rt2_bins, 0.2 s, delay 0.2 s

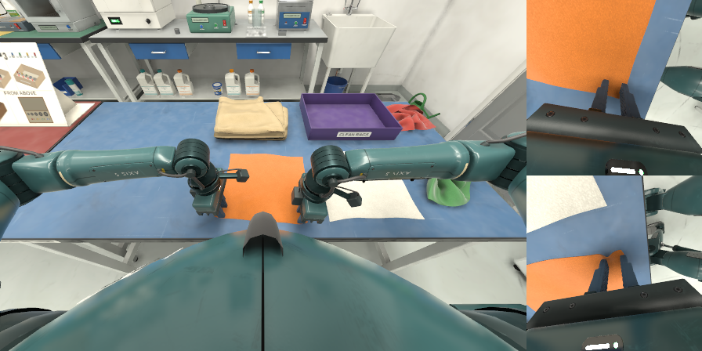R 324 -108 14, 1 8 -100, -100 6 0, 22. L 342 118 14, 0 -9 -100, -100 7 -1, 21. Base. Head 0 52. Camera 104 0 468, 62 0 -78, 0 -100 0

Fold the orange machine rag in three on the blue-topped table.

0 130 128 128 130 127 128 227 129 128 128 128 128 128 226 128 128 128 128 128
